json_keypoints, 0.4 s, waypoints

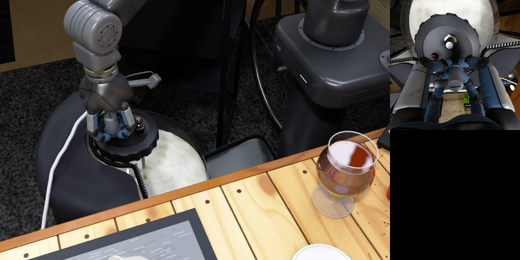R 612 122 821, -1 0 -100, 81 59 -1, 26, tips 0 -20 146, 21 0 145, 1 22 146, -22 1 145. Camera 679 784 1517, -24 -63 -74, -94 35 1
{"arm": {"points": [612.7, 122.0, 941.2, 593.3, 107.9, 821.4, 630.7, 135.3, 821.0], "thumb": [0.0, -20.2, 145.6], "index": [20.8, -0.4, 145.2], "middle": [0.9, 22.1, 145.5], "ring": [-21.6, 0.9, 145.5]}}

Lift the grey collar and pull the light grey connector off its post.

{"arm": {"points": [612.3, 122.9, 949.2, 599.1, 113.5, 829.2, 624.2, 131.8, 829.1], "thumb": [0.0, 10.7, 123.4], "index": [-21.2, 0.6, 112.2], "middle": [-0.1, -21.9, 110.5], "ring": [21.4, -0.2, 111.5]}}
